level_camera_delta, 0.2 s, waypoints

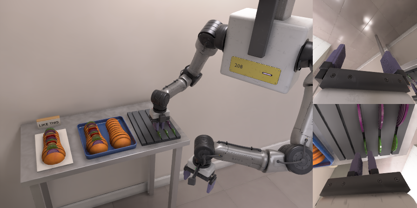R 44 841 1160, 0 100 0, 93 0 36, 17. L 196 811 755, 0 100 0, -79 0 62, 94. Camera 917, 2 52 85, 100 -4 0

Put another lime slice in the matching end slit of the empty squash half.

R503505501500502500500 L499499500500500500500
